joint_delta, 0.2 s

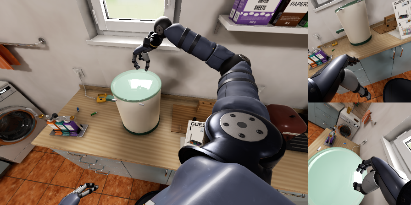R joints 75 73 -58 96 86 -71 2, 560 -400 443, 0 0 -100, 94 33 0, 35, tips 15 22 124, 24 72 125, 6 72 125, -10 40 66, -22 39 60. L joints -20 14 -1 125 53 -79 -32, 304 119 145, -18 -29 -94, -66 74 -10, 96, tips 15 12 123, 21 -106 124, 4 -106 125, -13 -107 122, -28 -104 102. Torso joints 926. Base. Head -44 47. Camera 108 -55 777, 49 -47 -73, -69 -72 0

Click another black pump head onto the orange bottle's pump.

R500499500501499499501500t499499500r500500500l500500500 L500500501499501501499500 B500500438
